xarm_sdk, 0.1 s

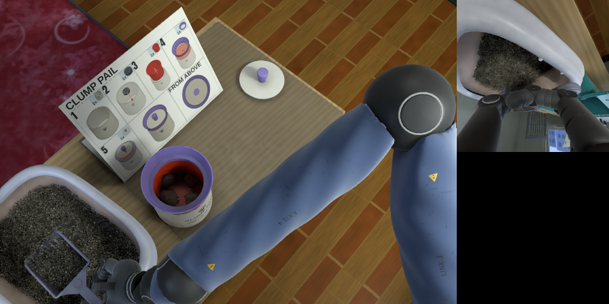R 709 132 183, 47 47 -75, -73 68 -4, 0, tips 0 -1 164, 15 -22 121, -15 33 179. Base. Camera 444 -28 1173, 30 -26 -92, -65 -76 0
arm.set_servo_cartesian([709.1, 131.6, 182.6, -177.0, 41.7, -130.8])
arm.set_gripper_position(0)
arm.move_thumb(0.0, -1.1, 163.7)
arm.move_index(15.2, -22.1, 121.3)
arm.move_middle(-15.2, 33.1, 178.6)
base.move(0.0, 0.0, 0.0)

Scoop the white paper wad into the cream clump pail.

arm.set_servo_cartesian([717.3, 95.3, 183.2, -177.7, 41.2, -131.3])
arm.move_thumb(0.0, 2.8, 162.0)
arm.move_index(15.2, -21.8, 121.9)
arm.move_middle(-15.2, 16.5, 173.2)
base.move(0.0, -0.2, -0.1)
